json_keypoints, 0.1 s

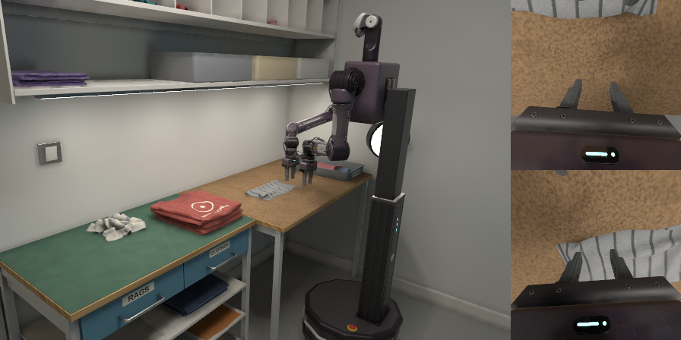R 468 -43 876, 0 0 -100, 9 100 0, 47. L 348 -32 876, 0 0 -100, -9 -100 0, 47. Base. Camera -599 1765 1517, 57 -78 -28, -80 -60 3
{"right": {"points": [468.2, -42.3, 995.7, 464.9, -76.0, 875.9, 470.9, -9.6, 875.6]}, "left": {"points": [347.6, -31.4, 996.0, 344.7, -64.7, 876.1, 350.6, 1.7, 876.0]}, "base": [0.0, 0.0, 0.000]}

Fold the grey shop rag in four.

{"right": {"points": [466.8, -39.5, 996.7, 463.8, -73.5, 876.9, 469.7, -7.0, 876.5]}, "left": {"points": [346.2, -28.8, 996.7, 343.5, -62.4, 876.8, 349.3, 3.9, 876.5]}, "base": [8.9, -12.1, 0.014]}
